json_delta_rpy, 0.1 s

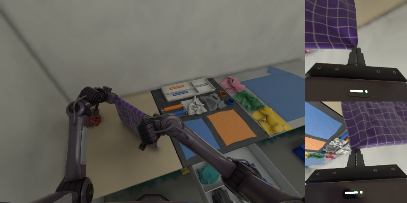R 476 -22 1108, 67 -17 -72, 37 92 12, 2. L 651 229 1107, 71 -16 -69, 37 91 17, 2. Base. Head 0 49. Camera 134 1 1641, 66 0 -75, 0 -100 0

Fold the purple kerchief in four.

{"right": {"position": {"x": -6.5, "y": 4.3, "z": -7.8}, "rotation": {"roll": 0.2, "pitch": 0.6, "yaw": 0.0}, "grip": 0.03}, "left": {"position": {"x": -5.5, "y": 4.1, "z": -8.4}, "rotation": {"roll": 0.0, "pitch": 0.9, "yaw": 0.2}, "grip": 0.03}}
